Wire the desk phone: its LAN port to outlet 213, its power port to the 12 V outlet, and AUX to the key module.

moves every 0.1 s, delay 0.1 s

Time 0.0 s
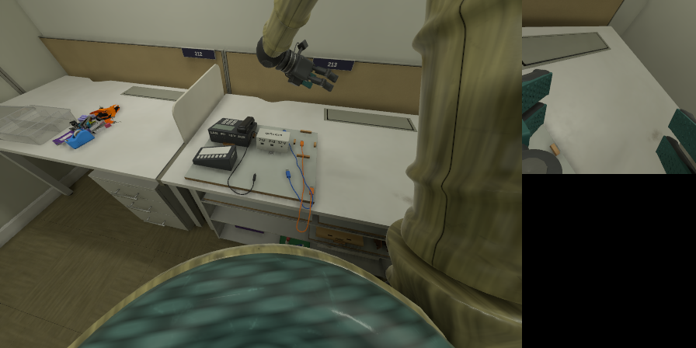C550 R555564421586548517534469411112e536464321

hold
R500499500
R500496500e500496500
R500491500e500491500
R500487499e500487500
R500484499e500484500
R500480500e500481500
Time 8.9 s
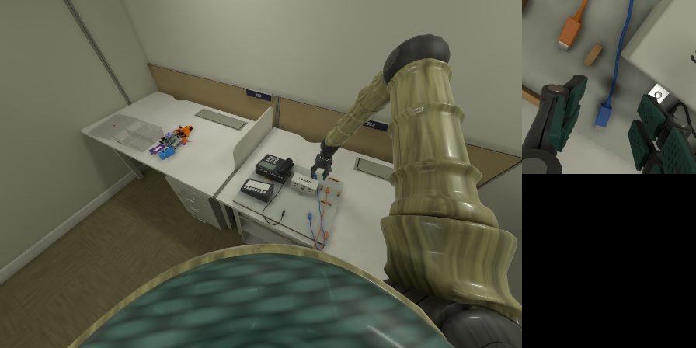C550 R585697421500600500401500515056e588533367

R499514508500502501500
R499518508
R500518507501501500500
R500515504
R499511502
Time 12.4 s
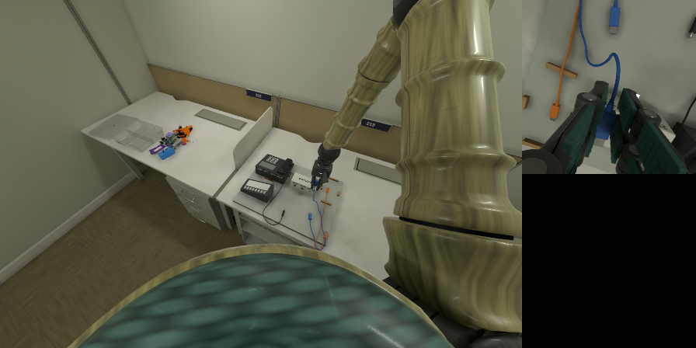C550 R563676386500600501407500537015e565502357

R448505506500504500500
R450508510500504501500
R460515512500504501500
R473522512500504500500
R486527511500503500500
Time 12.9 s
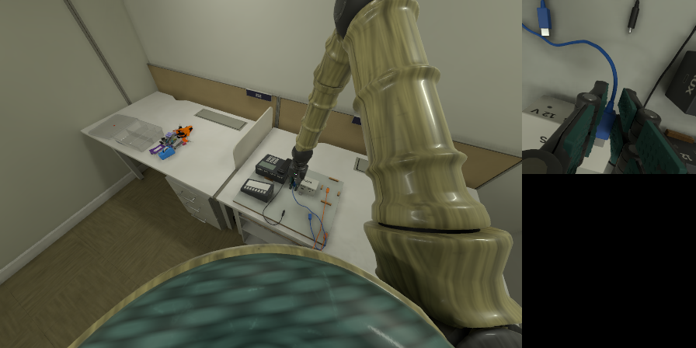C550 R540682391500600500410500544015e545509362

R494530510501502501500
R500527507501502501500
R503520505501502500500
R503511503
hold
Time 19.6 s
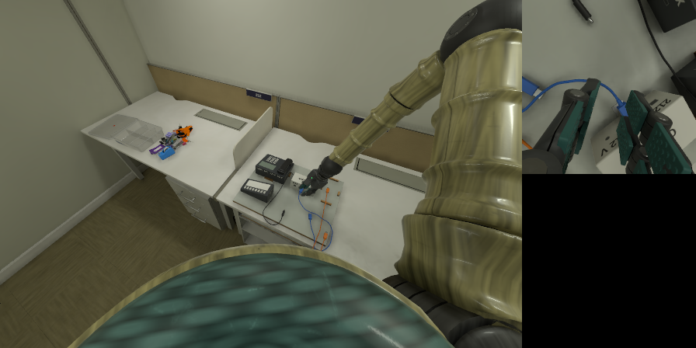C550 R559685386469594514492482598031e613520351

R509498502500527509500
R509498502500527509500
R510498502501527510500e552527469
R510498502501527510500e552530466
R510498502500527510500
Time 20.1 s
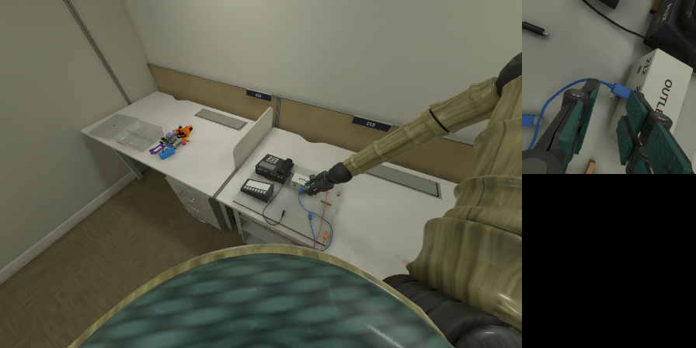C550 R564684387465588532545486588031e641532336

R509498502500527510500
R509498502500527510500
R510498502501527509500
R514498503504525507500
R519498504507523506500
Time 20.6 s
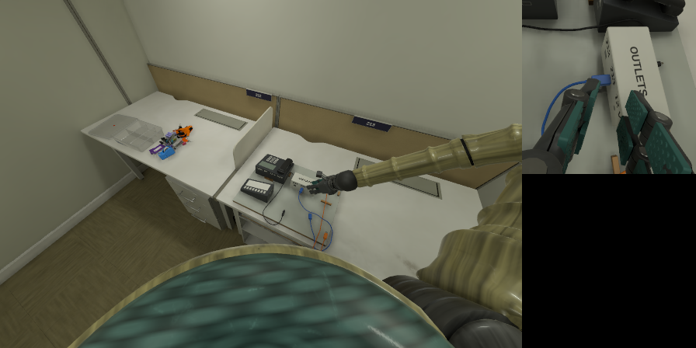C550 R570683389470582550584498554031e663553316

R525497506510523504500
R530497507513524503500
R531498507514525503500
R529502508514525502500
R525508509513524501500
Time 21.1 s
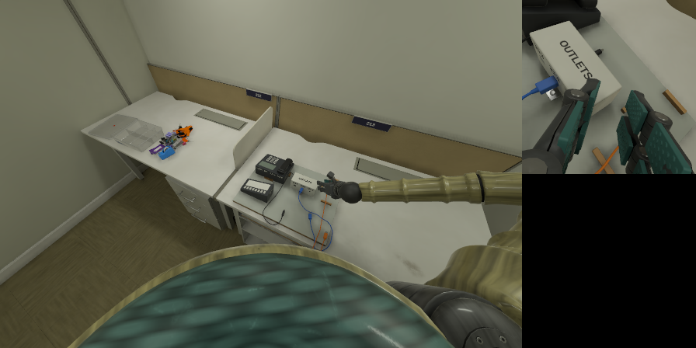C550 R586682393493567573599498511031e671570302

R521516510512523500500
R516526510510522499500
R510534511508521498500
R505532509506517498500
R501525507504512498500
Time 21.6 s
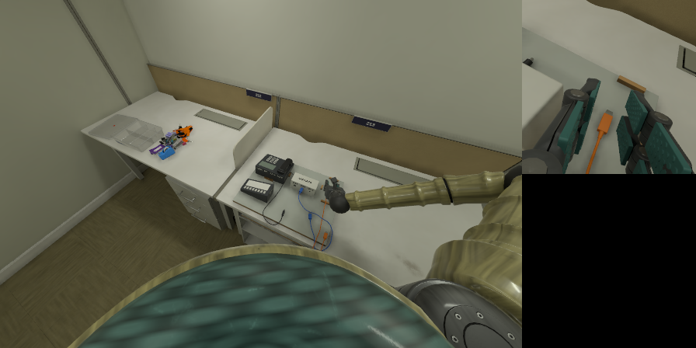C550 R596694398526553581595500470031e660581320

R499514503502506499500
hold
hold
hold
R498500500
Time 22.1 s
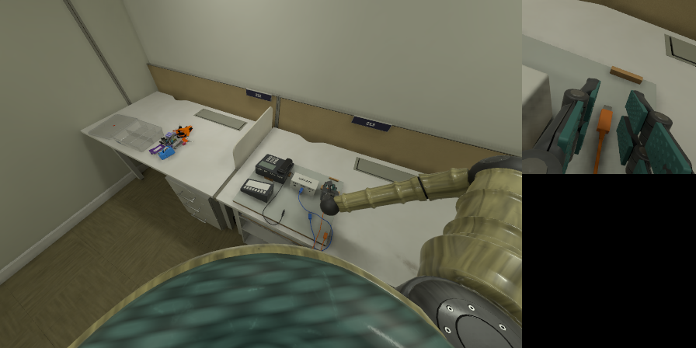C550 R596699399533550580593500462031e657584325

R499500500
hold
hold
R499500500
hold
hold
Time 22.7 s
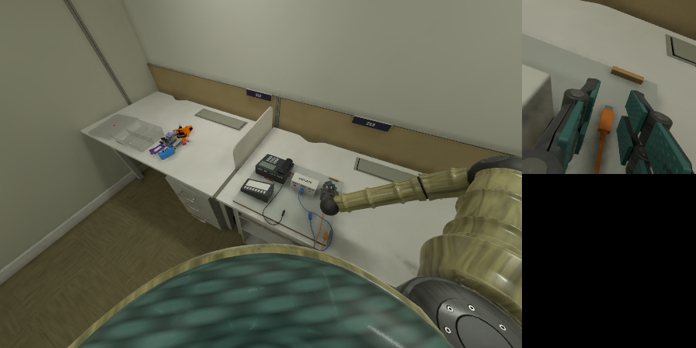C550 R596699399533551580593500462031e656584325

hold
R502505501501502499495
R504510502501503499500
R503511502
R502509501
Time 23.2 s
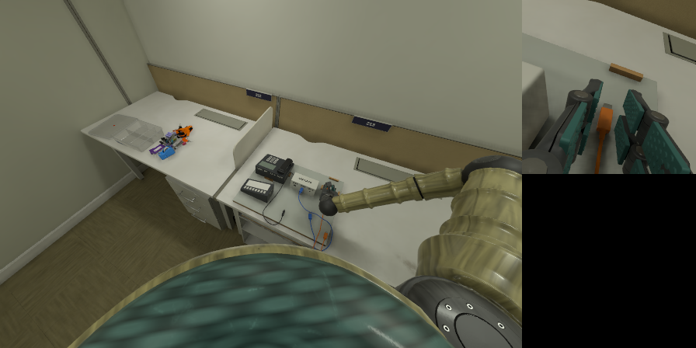C550 R597703400535550579592500460026e655587326

R501508500
R501507501
R500505501
hold
R500501499
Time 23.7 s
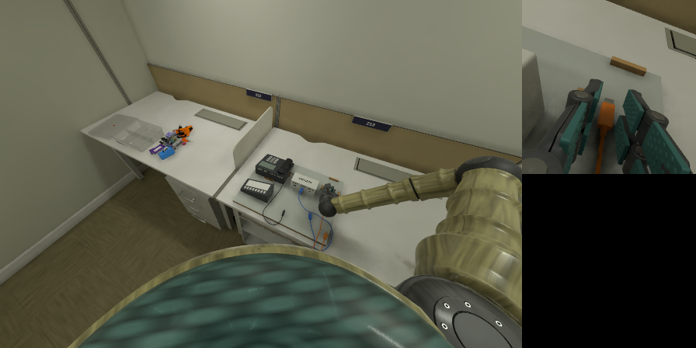C550 R598706401535549580592500460026e653588328

R500501499500500500474
hold
hold
hold
hold
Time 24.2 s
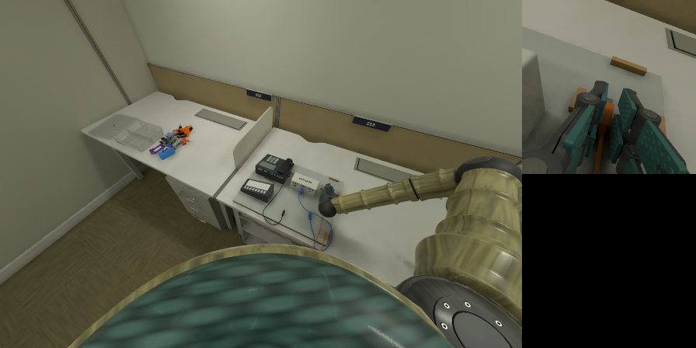C550 R598706401535549580592500460015e653588328

hold
R501489499499501500500
R503478497500502500500
R510476492500502500500
R518484485500502499500
R528494478501502500500
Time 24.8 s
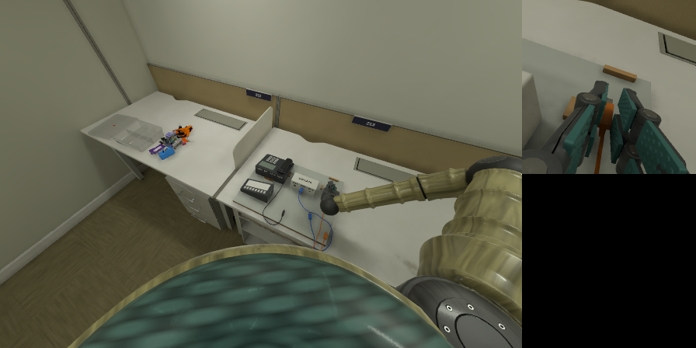C550 R601698398537550578591500458015e659583321

R535502472501502500500
R538507470501503500500
R535509472500503499500
R525514479500503499500
R515520488
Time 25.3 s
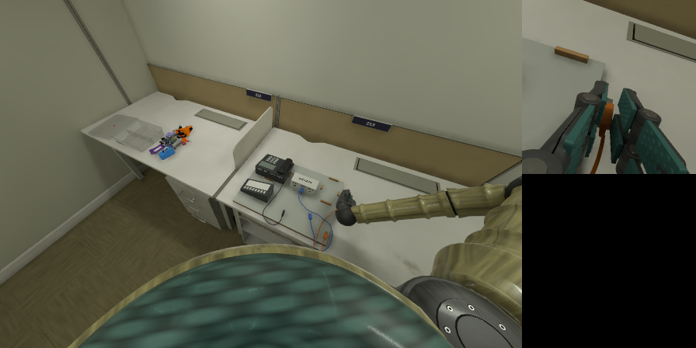C550 R620702383541549577588500453015e668583307

R506522495
R502519498500500500513
R500511499
hold
hold
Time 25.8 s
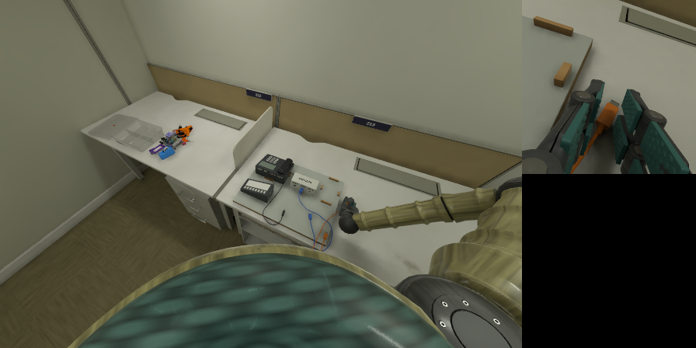C550 R622710382541548577588500453028e666587310

hold
hold
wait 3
R500499499
hold
hold
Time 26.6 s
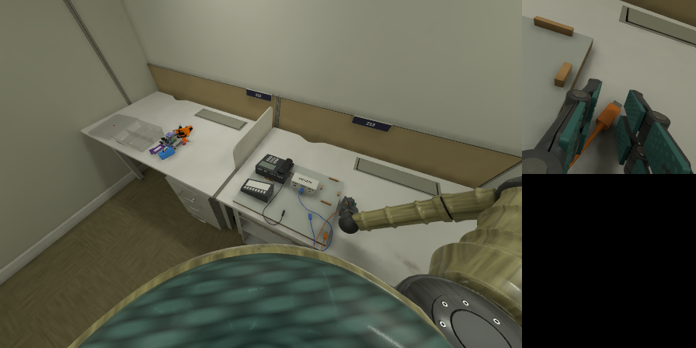C550 R622710381541549577588500453028e666586309

hold
R494488497499497500500
R486477494497493501540
R473474495497491501540
R462477499497489501540
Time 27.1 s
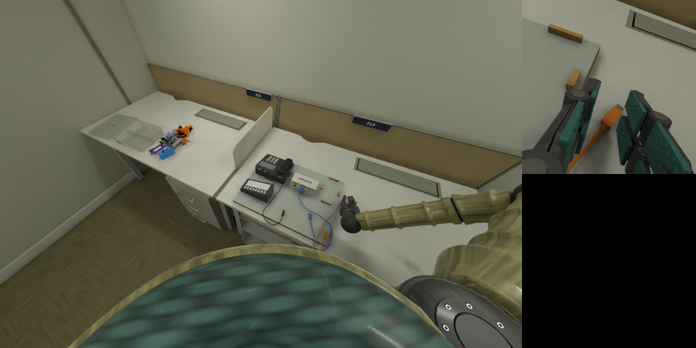C550 R616702380534551579592499460049e669582305

R452482505496488501540
R448486508496488501540
R446487509496488501530
R447487508496488501500
R445486508496487502500
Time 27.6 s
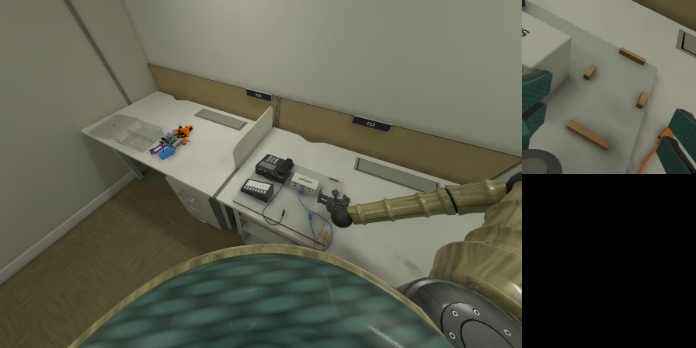C550 R589694383516558580598498482112e665579314

R446488507495487501500
R446489508496485501500
R446490508497481501500
R446490507499477501500
R445490507500473501500
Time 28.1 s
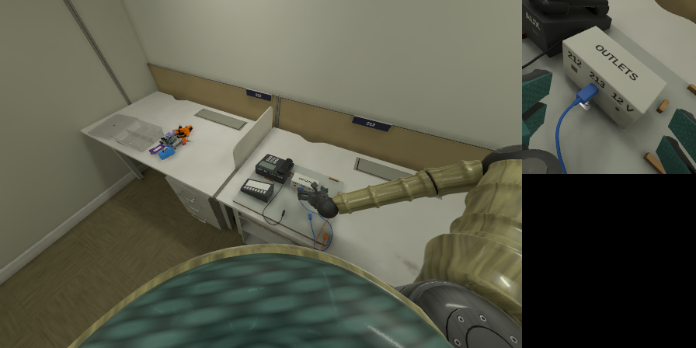C550 R559688387489563577599499514112e656575327

R445491507500471501500
R445492508499471500500
R445492508499471500500
R445493507500470501500
R448496506500471501500
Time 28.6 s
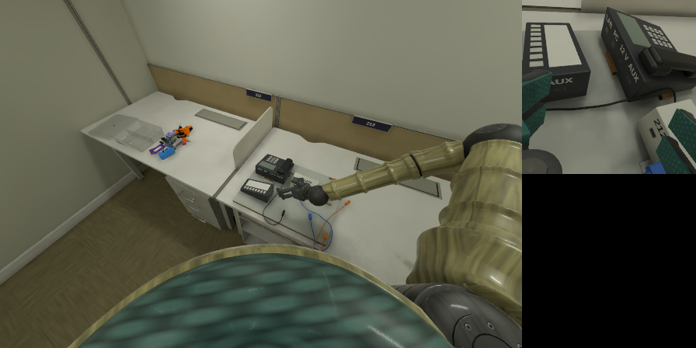C550 R526684391448563558574499568112e645568339

R452501505499472500500
R463508503499476499500
R475513501499481499500
R488509500499489500500
R497503500
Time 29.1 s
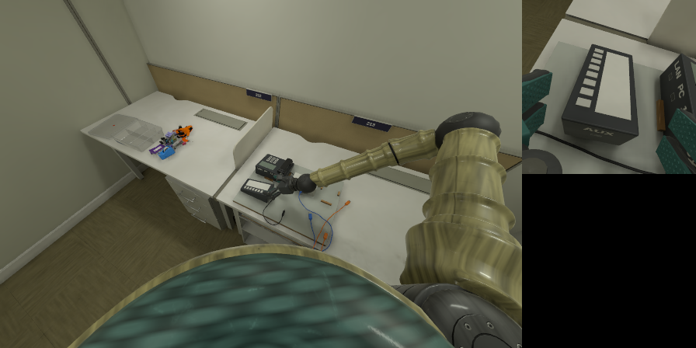C550 R511687392433564537547499588112e635569348

hold
hold
R494507502
R490515505
R490518505
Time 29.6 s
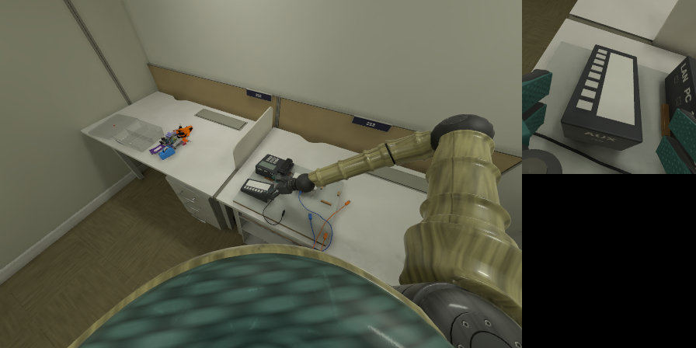C550 R509691394433564536547500588112e633572350

R492517505500500500500
R494516502
R495513502
R497507501
hold
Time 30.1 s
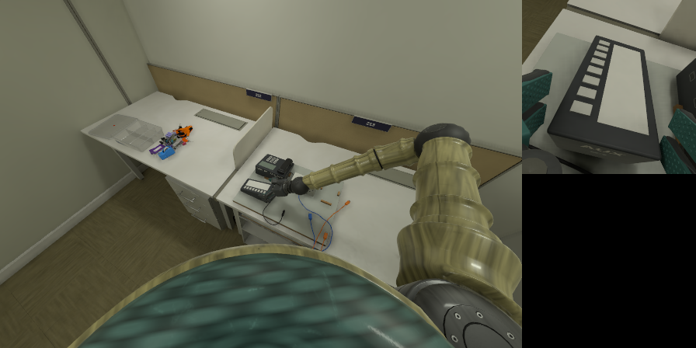C550 R506698395432564536547500588112e630579352

hold
R500499500500500500460
R500500500500500500460
R500500500500500500460
R500500499500500500460
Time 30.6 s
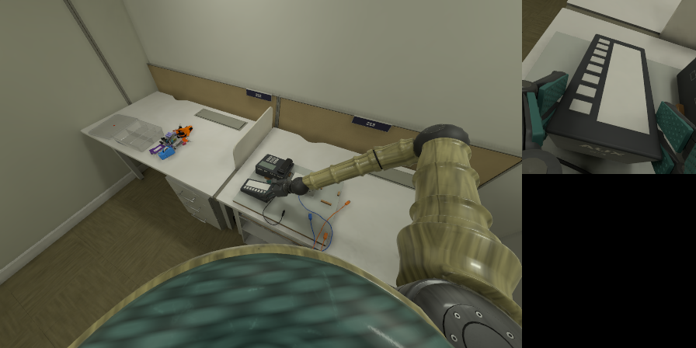C550 R506698395432564536547500588090e630579352

R499500500500500500490
R499500500500500500490
R499500500500500500490
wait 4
R500487500
R500473500e497469504
R500459500
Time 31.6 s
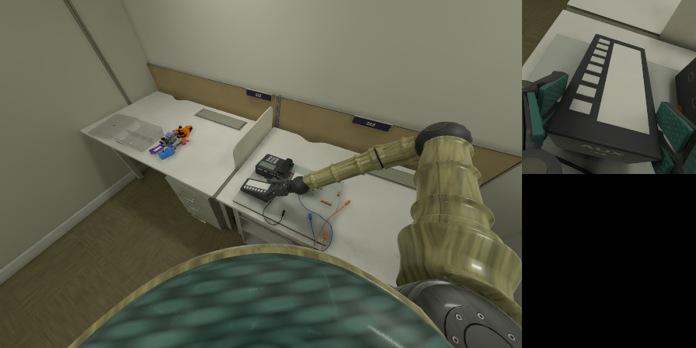C550 R506693395433564536547500588090e629573352

R501453498500500500500
R509458494500502500500
R519468489500504500500
R532481483501507501500
R541491478501509501500
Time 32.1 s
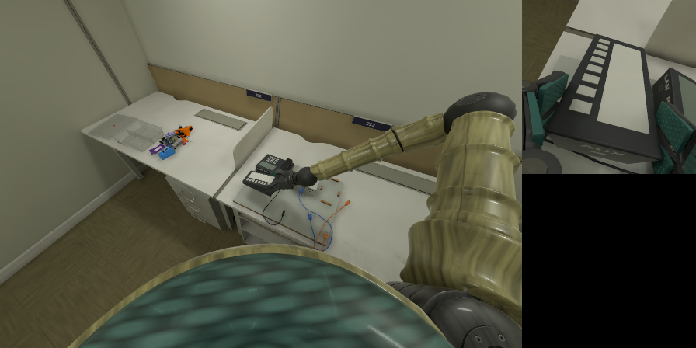C550 R515675391436565540553499585090e636555346

R546496474501511501500
R546498474501511501500
R547499474500511501500
R547499474500513501500
R544498475501519501500
